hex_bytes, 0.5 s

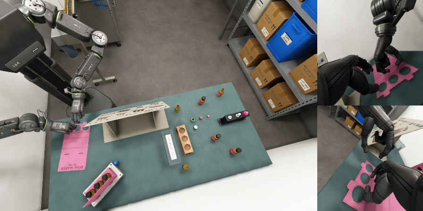R -522 824 195, 0 100 1, 100 0 1, 13, tips 14 21 91, 14 58 92, 5 37 62, -8 34 55, -18 34 48. L -462 779 239, -5 86 -50, -6 50 87, 34, tips 13 -16 104, 20 -63 105, 5 -63 105, -8 -33 55, -18 -32 50. Base. Camera 853, -1 93 38, 100 1 0

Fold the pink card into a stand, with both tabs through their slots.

7FA80490B8017E6800D498008008008008008008008008008008008008067FF8147FE800807800800800915800800800800800800800800800800800800800800800800800800
